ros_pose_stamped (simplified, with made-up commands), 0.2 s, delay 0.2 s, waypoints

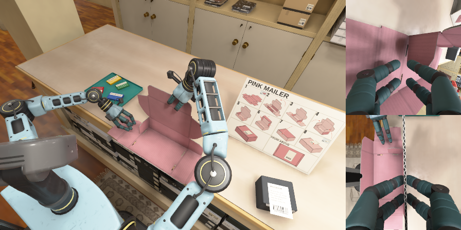R 532 -26 1156, -1 41 -91, 100 1 -1, 0, tips 19 -3 129, 19 9 129, -19 10 130, -19 -3 129. L 447 181 951, 17 -72 -68, 18 -65 74, 10, tips 18 13 132, 19 -13 131, -19 -13 131, -19 13 131. Base. Camera 78 -310 1701, 55 36 -75, 56 -83 2
right_pose: {position: {x: 0.5322, y: -0.0256, z: 1.1561}, orientation: {x: -0.691, y: -0.693, z: -0.142, w: 0.151}}
right_gripper: {position: 0.0000}
right_thumb: {thumb_x: 0.0186, thumb_y: -0.0034, thumb_z: 0.1288}
right_index: {index_x: 0.0186, index_y: 0.0091, index_z: 0.1292}
right_middle: {middle_x: -0.0186, middle_y: 0.0098, middle_z: 0.1297}
right_ring: {ring_x: -0.0186, ring_y: -0.0026, ring_z: 0.1287}
left_pose: {position: {x: 0.4473, y: 0.1813, z: 0.9514}, orientation: {x: 0.908, y: 0.118, z: 0.039, w: 0.400}}
left_gripper: {position: 0.0098}
left_thumb: {thumb_x: 0.0185, thumb_y: 0.0133, thumb_z: 0.1317}
left_index: {index_x: 0.0186, index_y: -0.0127, index_z: 0.1311}
left_middle: {middle_x: -0.0186, middle_y: -0.0129, middle_z: 0.1311}
left_ring: {ring_x: -0.0186, ring_y: 0.0126, ring_z: 0.1315}
base: {forward: 0.0000, left: 0.0000, turn_left: 0.000}

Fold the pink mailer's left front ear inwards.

right_pose: {position: {x: 0.5313, y: -0.0244, z: 1.1538}, orientation: {x: -0.690, y: -0.694, z: -0.142, w: 0.152}}
right_thumb: {thumb_x: 0.0185, thumb_y: 0.0147, thumb_z: 0.1178}
right_index: {index_x: 0.0186, index_y: -0.0218, index_z: 0.1074}
right_middle: {middle_x: -0.0186, middle_y: -0.0218, middle_z: 0.1081}
right_ring: {ring_x: -0.0186, ring_y: 0.0262, ring_z: 0.1069}
left_pose: {position: {x: 0.3336, y: 0.2249, z: 0.9380}, orientation: {x: 0.871, y: 0.013, z: 0.006, w: 0.490}}
left_gripper: {position: 0.0102}
left_thumb: {thumb_x: 0.0185, thumb_y: 0.0137, thumb_z: 0.1316}
left_index: {index_x: 0.0186, index_y: -0.0131, index_z: 0.1312}
left_middle: {middle_x: -0.0186, middle_y: -0.0131, middle_z: 0.1315}
left_ring: {ring_x: -0.0186, ring_y: 0.0136, ring_z: 0.1315}
base: {forward: 0.0002, left: 0.0005, turn_left: 0.000}
